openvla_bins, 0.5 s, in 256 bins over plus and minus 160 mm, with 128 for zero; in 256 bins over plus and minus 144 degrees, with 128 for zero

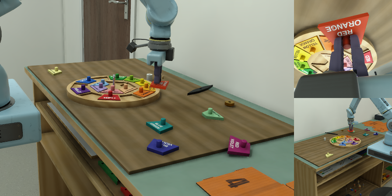R 33 -60 1068, -4 95 31, -21 29 -93, 11. Base. Camera 1126, 4 -95 -31

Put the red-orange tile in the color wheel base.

78 126 136 127 159 138 0 128 128 128
